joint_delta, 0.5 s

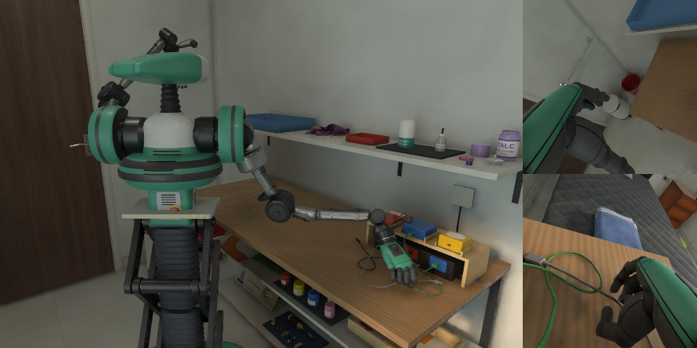R joints 8 23 107 73 -41 -68 68, -137 -750 14, 4 -16 -99, -97 -24 0, 11, tips 17 28 106, 17 66 108, 6 43 74, -10 40 66, -22 39 60. L joints 114 20 -54 79 68 -115 49, 484 77 625, 0 0 -100, -100 0 0, 96, tips 15 12 123, 21 -106 124, 4 -106 125, -13 -107 122, -28 -104 102. Torso joints 326. Base. Camera -1097 -319 636, 97 2 -26, 2 -100 -1

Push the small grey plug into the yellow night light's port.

R500500500500500500500491t500505500i501491500m500500500r500500500l500500499 B500500500
